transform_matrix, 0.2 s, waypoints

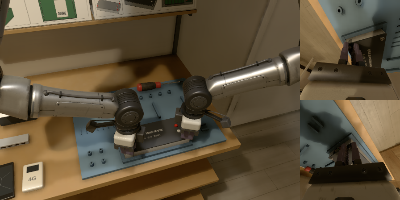R -74 -83 64, 0 0 -100, -89 46 0, 13. L -76 112 64, 0 0 -100, 87 -49 0, 13. Base. Camera -503 213 688, 67 -25 -69, -31 -95 4
right matrix: -0.463 -0.887 0.003 -0.074 -0.887 0.463 -0.003 -0.083 0.001 -0.004 -1.000 0.064; gripper: 0.013
left matrix: 0.491 0.871 -0.003 -0.076 0.871 -0.491 -0.004 0.112 -0.004 -0.001 -1.000 0.064; gripper: 0.013
base: 0.000 0.000 0.000

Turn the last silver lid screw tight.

right matrix: 0.025 -1.000 -0.003 -0.075 -1.000 -0.025 0.004 -0.083 -0.004 0.003 -1.000 0.064
left matrix: 0.007 1.000 -0.001 -0.076 1.000 -0.007 -0.004 0.112 -0.004 -0.001 -1.000 0.064
